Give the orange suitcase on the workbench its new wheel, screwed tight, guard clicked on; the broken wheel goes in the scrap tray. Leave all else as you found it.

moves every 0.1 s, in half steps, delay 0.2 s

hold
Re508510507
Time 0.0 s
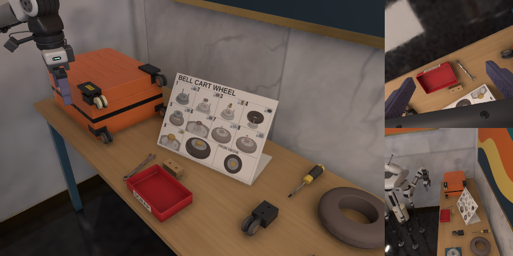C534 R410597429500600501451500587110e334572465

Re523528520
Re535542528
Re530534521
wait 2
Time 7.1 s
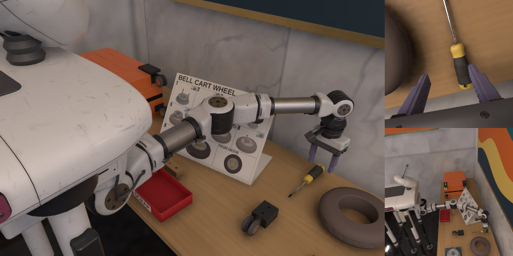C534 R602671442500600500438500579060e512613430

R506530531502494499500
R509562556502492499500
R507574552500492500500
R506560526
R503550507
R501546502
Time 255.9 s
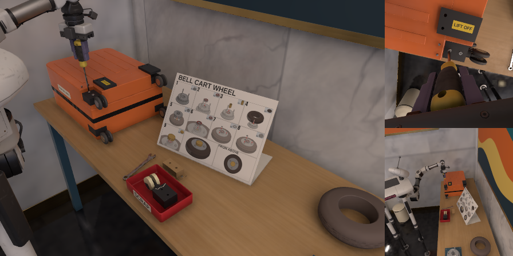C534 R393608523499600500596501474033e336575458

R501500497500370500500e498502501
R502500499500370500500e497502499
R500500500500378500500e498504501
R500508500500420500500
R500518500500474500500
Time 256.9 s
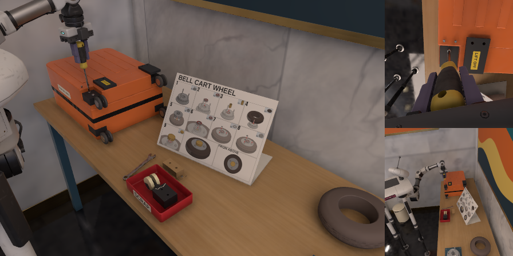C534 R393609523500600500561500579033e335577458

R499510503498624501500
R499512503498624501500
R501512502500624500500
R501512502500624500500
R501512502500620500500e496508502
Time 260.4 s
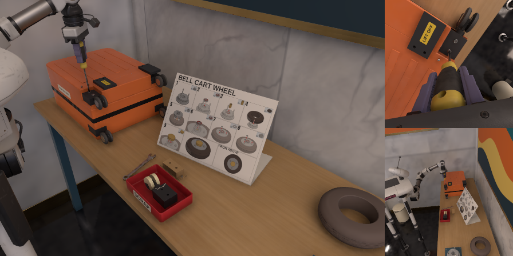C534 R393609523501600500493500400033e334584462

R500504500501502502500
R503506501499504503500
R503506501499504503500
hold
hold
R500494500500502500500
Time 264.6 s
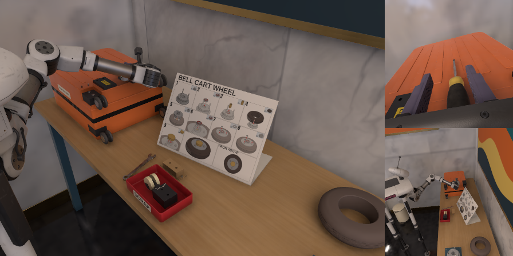C534 R418625552435515574575501566052e378587475

R471496476446500452500
R473500475446500452505
R472508473446500452500
R472512473446500452510
R471520472446500452500
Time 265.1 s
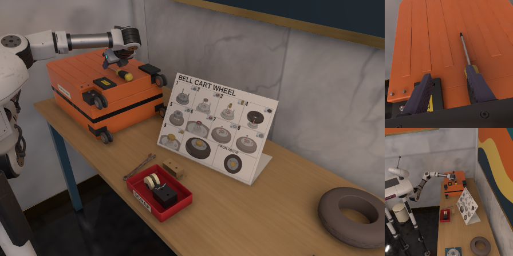C534 R412623547452568555576501565052e360583472

R471522472446500452515
R473524471446500452500
R475520474448500456500e471534498
R485514483467500472500e487512500
R492504493486500489500
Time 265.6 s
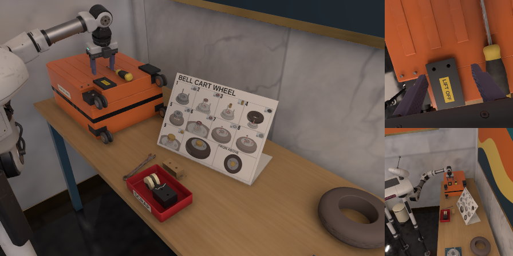C534 R404628540487598515576500565068e347592471

R501500497
hold
hold
hold
R496516506500498500500
R493532512500496500500
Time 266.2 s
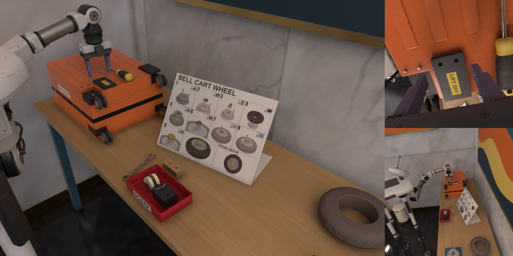C534 R402629538500600500576500565068e345594471

R492540511500496500500
R496534506
R500522500
hold
hold
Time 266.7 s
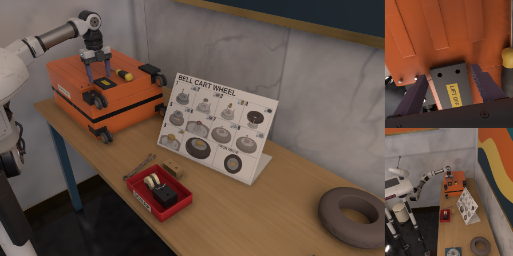C534 R401636539500600500575500566068e344597472

R500498500502500499460
R500500500500500500460
R500500500500500500460
hold
R500500500500500500460
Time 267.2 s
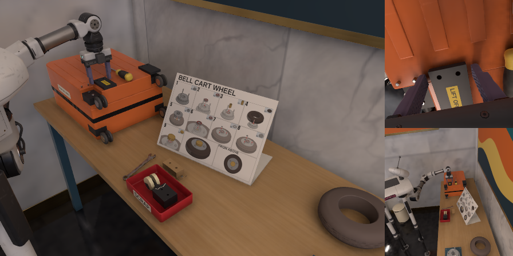C534 R401637539500600500575500566068e344597472

R500500500500500500490
R500500500500500500490
R500500500500500500490
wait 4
R500482500
R496468495
R482466475
R463482454
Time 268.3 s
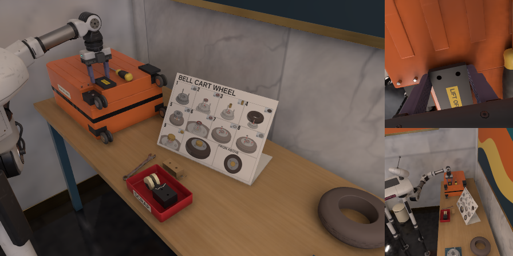C534 R401635539500600500575500566055e344597472

R449492438
R447496434
R463500454
hold
hold
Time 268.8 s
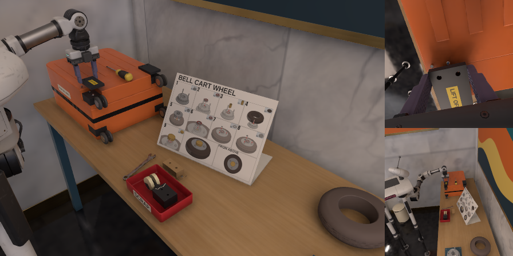C534 R391631527500600501575500566055e331594464

hold
hold
R498500501
R497504504
R494508507
R494510507
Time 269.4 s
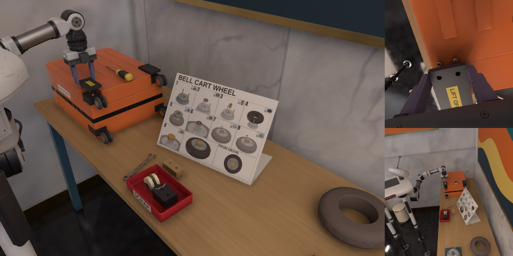C534 R390632526500600500575500566055e329595463

R494508507
R494508505
R495508504
R497510504
R499510503
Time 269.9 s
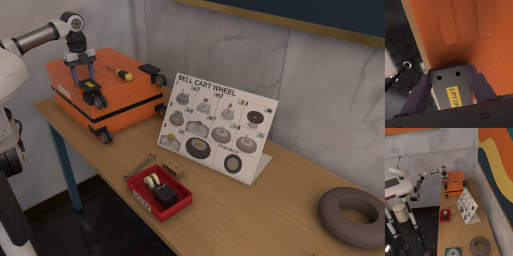C534 R389634528500600500575500566055e329596463

R498512501
R500512500
R500512500
R500512500
R500514500
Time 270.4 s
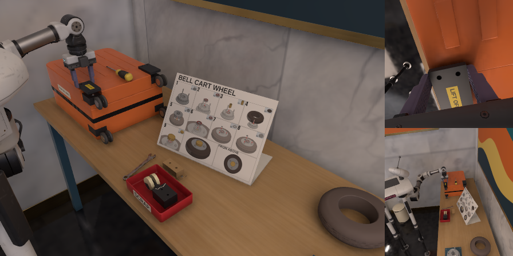C534 R389636528500600500575500566055e328597463

R500518500
R500522500
R500524500
hold
hold
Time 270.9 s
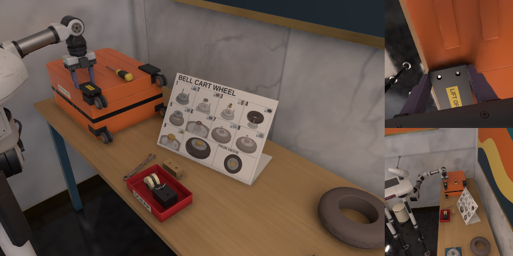C534 R389637528500600500575500566055e328597463

hold
R500510500
R500498500
R500496500
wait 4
R500500500
hold
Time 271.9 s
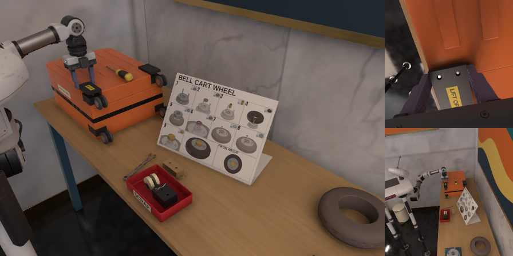C534 R389637528500600500575500566055e328597463

hold
hold
R500500500500500500515
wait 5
R503484501
R508444507
R527418520500500500496
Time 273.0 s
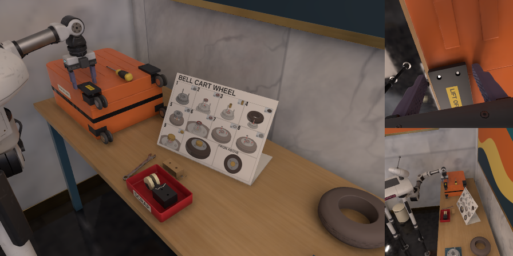C534 R389637528500600500575500566070e328597463

R558436543
R586470565500500500493
R599490579
R597492578503500501496
R588494569
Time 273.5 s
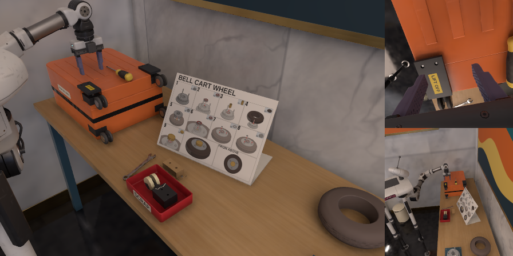C534 R399624536500600499575500566064e343591469

R579494564
R557498546
R529500524
hold
hold
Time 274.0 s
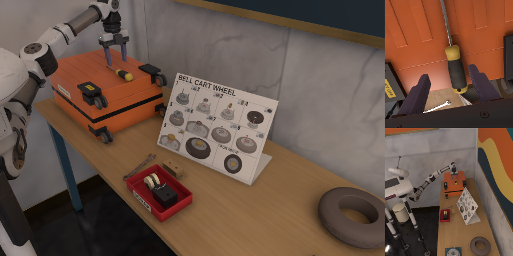C534 R420622552500600499575501566060e378590476

hold
hold
R503504496
R515524484500502500500
R528546471
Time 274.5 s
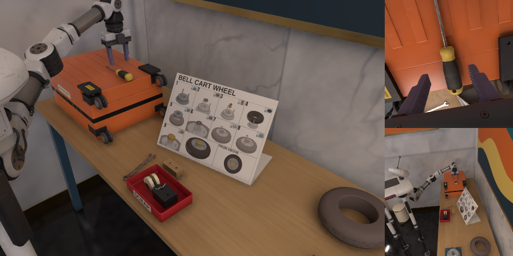C534 R420622553500600500575500566060e380590476

R524556475
R512548488
R503542496
R500540500
R500526500
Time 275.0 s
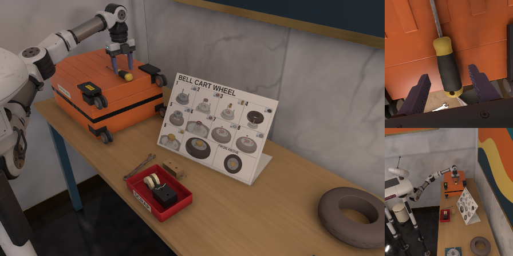C534 R424632548499600500575500566060e372594477

hold
hold
R500500500500500500460
R500500500500500500460
R500500500500500500460
hold
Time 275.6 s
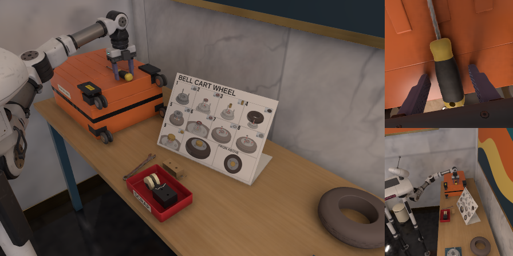C534 R424637548500600500575500566060e370597478

R500500500500500500460
R500500500500500500460
hold
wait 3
R500458496500504500500
R499420485500510500500
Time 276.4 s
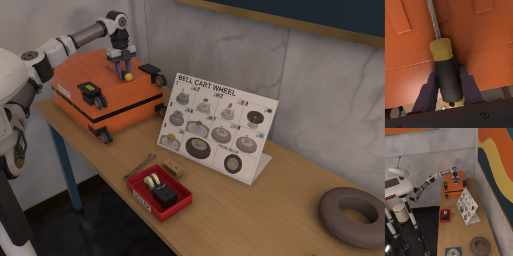C534 R424637548500600500575500566033e370597478

R501412460500534500500
R501438433500556500500
R505466418500570500500
R512482413499574498500
R517496410498576501500
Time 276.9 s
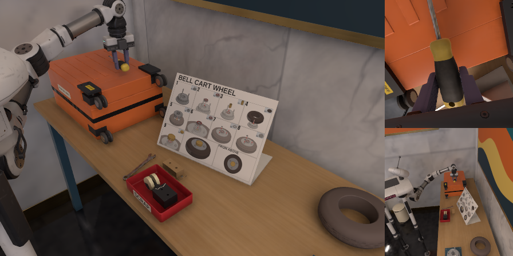C534 R425623541500600500587500549033e367590475

R519502409498576501500e457512494
R519504409498574501500
R520504411499574498500e467500491
R522504410499574498500e472486487
R520504411500574500500e477490489
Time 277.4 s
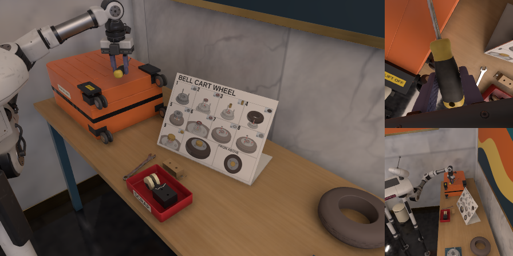C534 R428621519500600501599500487033e355590473

R521504408498574501500
R520504411498576501500
R520504411499576498500
R520504411499574498500e493490494
R520504411497572499500e499484494
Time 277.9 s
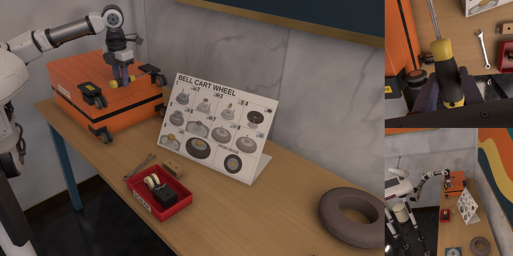C534 R433622497499600501571501430033e350589471

R518502416498568501500
R514502445500546500500
hold
hold
hold
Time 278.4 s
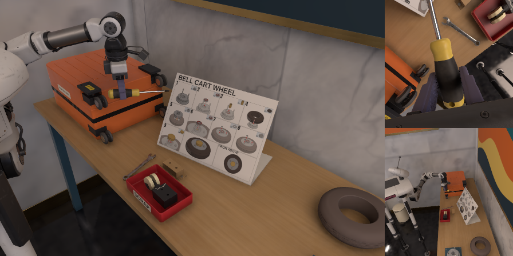C534 R437623477500600501521501402033e350589471

R500500500
hold
B502496495
B504490487
B507481476
B510474467
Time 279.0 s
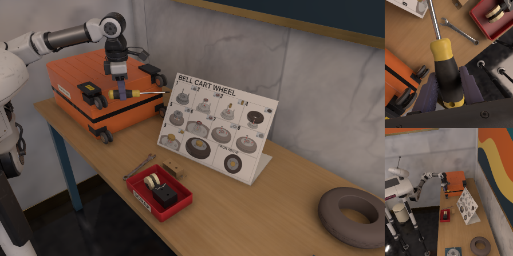C534 R438623476500600500520500402033e351589471

B513467459
B514462453
B515458448
B515456445
B516456445
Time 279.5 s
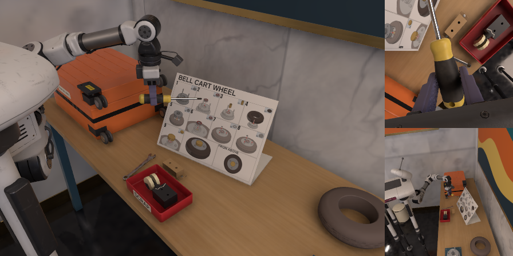C534 R468623466500600500508500400033e381589471

B515458447
B514461450
B513465456
R498498501499500498500 B511471463
B509478472
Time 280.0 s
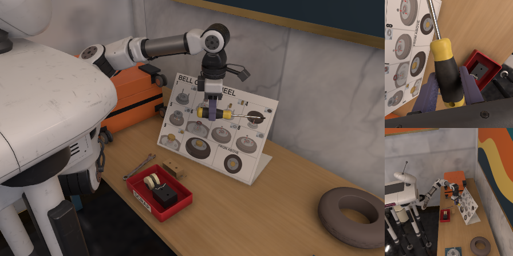C534 R514623441500600500490500401033e429589463

B505486481
B503493491
hold
hold
R500500500
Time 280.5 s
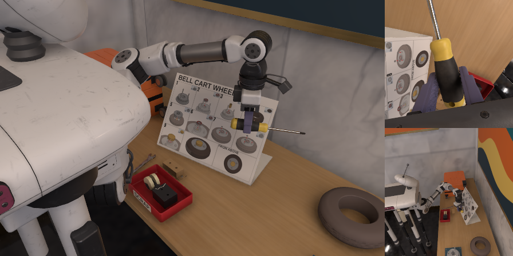C534 R534623427500600500481500402033e451589456

hold
hold
hold
R538518502500540500500
R579538503500578500500e571512495
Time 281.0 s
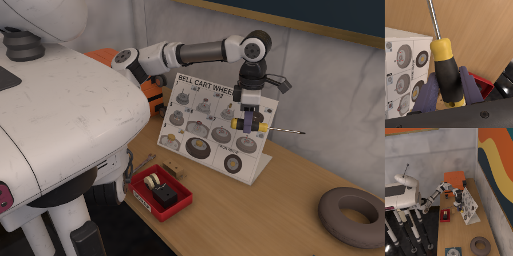C534 R533623427500600500481500402033e451589456

R604552504500602500500e593520491
R605548506501602497500e590528489
R602548505501602497500e593542487
R603550507501602497500e586518477
R602552509500602500500e584516471
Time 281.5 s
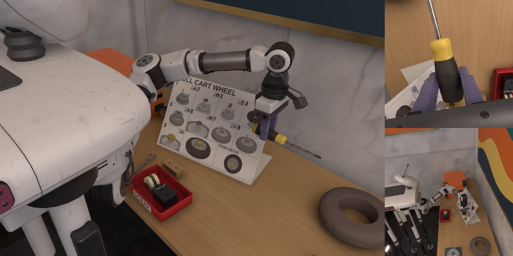C534 R551632428500600500428499430033e467594455

R597552514501600497500e581524470
R591562523501588497500
R583570536501572497500
R579576545502562499500
R577578550501560497500
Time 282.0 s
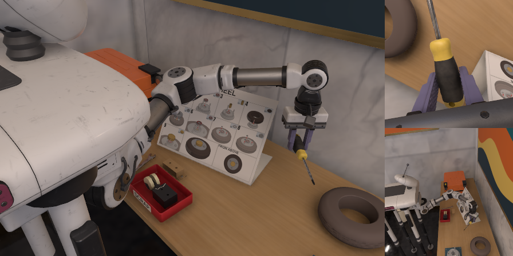C534 R576645430500600500400500508033e488601448

R574580554501560497500
R572580554499560498500
R568582550502558499500
R563586543502552499500
R540596530502534499500
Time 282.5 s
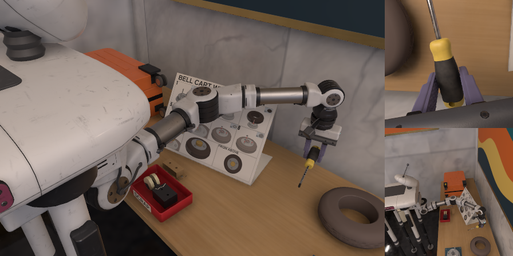C534 R594665442500600499418500557033e504612439

R519600517
R506580508
R503548501
R500518500
R498506501
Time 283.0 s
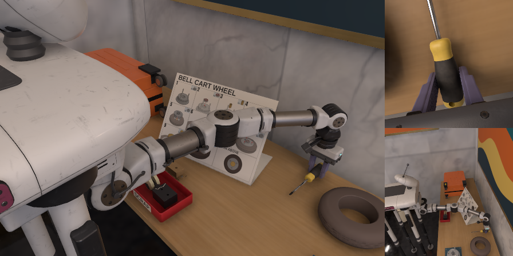C534 R603687448499600500435500576033e516624427

hold
hold
R498502501500500500527
hold
hold
